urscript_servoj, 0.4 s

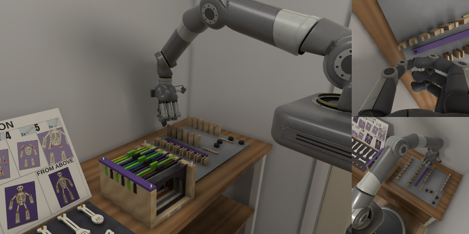R joints -11 68 -23 63 10 63 165, 761 -9 98, 0 0 -100, -96 28 0, 0, tips 0 0 176, 30 14 132, 0 15 132, -30 14 132. Torso joints 884. Base. Camera -159 740 559, 70 -62 -35, -65 -76 4
servoj([-0.1981, 1.1942, -0.4063, 1.0920, 0.1711, 1.1011, 2.8788])
rq_move(255)
set_thumb([0.000, 0.000, 0.176])
set_index([0.030, 0.014, 0.132])
set_middle([0.000, 0.015, 0.132])
set_ring([-0.030, 0.014, 0.132])
set_torso([0.884])
set_base([0.000, 0.000, 0.0000])

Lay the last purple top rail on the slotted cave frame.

servoj([-0.1980, 1.2601, -0.4178, 1.0576, 0.2163, 1.0716, 2.8841])
set_middle([0.000, 0.015, 0.133])
set_ring([-0.030, 0.015, 0.132])
set_torso([0.885])
set_base([0.000, 0.000, -0.0001])
